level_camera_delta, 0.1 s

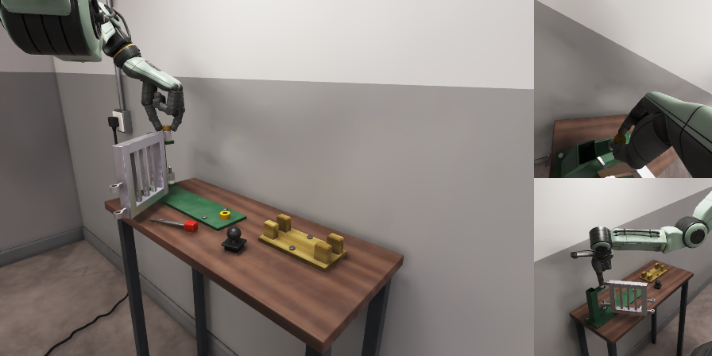R -256 130 816, 0 100 1, 100 0 8, 8, tips 18 37 148, 22 74 150, 8 54 76, -13 51 67. Camera 1043, 0 31 95, 100 -2 0

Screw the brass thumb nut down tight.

R500499500500508500492t504517495i502483494m500500500r500499501
